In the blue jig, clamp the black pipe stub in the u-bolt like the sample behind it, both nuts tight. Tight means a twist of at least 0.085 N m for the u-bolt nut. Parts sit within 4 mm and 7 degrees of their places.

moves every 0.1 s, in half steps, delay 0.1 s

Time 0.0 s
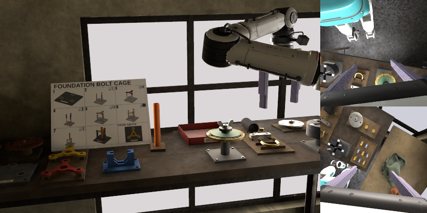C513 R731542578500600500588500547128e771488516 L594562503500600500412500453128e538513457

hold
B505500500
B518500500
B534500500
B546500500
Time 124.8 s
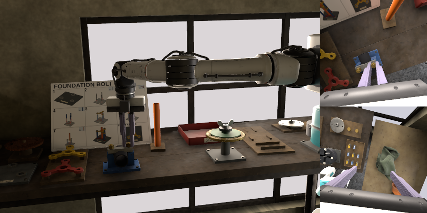C513 R750542583500600500597500523128e772487512 L469600523500600500600500496016e514528463

L500500500500598500500
L500500500500614500500
L500500500500614500500
L500500500500616500500
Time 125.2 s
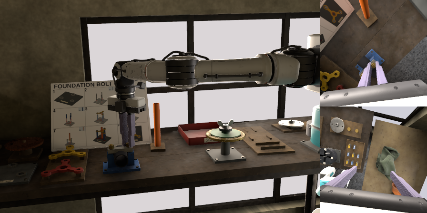C513 R750542583500600500597500523128e772487512 L469600523500600500581500442016e514528463

L500500500500616500500
L500500500500616500500
L500500500500616500500
L500500500500616500500
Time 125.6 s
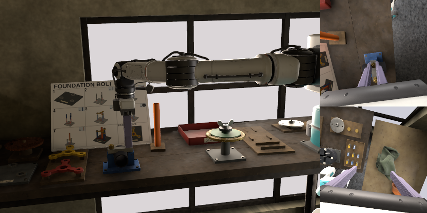C513 R750542583500600500597500523128e772487512 L469600523500600500507500400016e514528462

L500500500500616500500
L500500500500616500500
L500500500500616500500
L500500500500616500500
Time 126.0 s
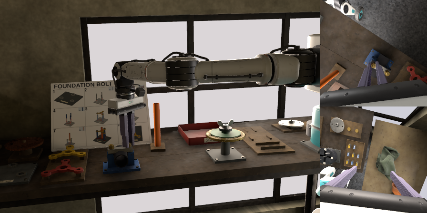C513 R750542583500600500597500523128e772487512 L469600523500600500427500431016e514529462

L500500500500616500500
L500500500500616500500
Re500500500 L500500500500616500500e500492500
L500500500500616500500
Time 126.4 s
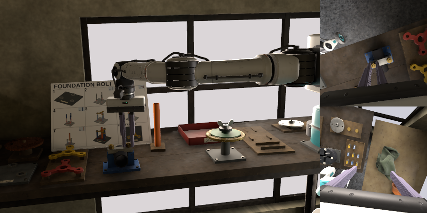C513 R750542583500600500597500523128e772487512 L469600523500600500401500512016e514529463

L500500500500616500500
L500500500500616500500
L500500500500616500500
L500500500502616500500
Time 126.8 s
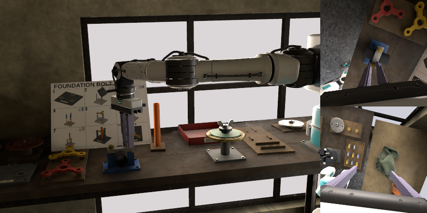C513 R750542583500600500597500523128e772487512 L469600523500600500446501584016e514528463

L500500500502616500500
L500500500500616500500
L500500500500608500510
L500500500500566500509
